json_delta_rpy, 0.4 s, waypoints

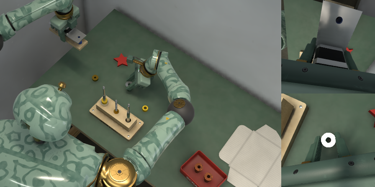R 586 -114 47, -15 50 -85, 95 30 1, 31. L 613 152 235, 0 0 -100, 94 -33 0, 48. Base. Camera -310 -382 1578, 49 12 -86, 31 -95 4

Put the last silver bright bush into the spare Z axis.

{"right": {"position": {"x": -7.9, "y": -2.8, "z": 41.5}, "grip": 0.19}, "left": {"position": {"x": -0.6, "y": -0.2, "z": 1.8}, "grip": 0.34}}
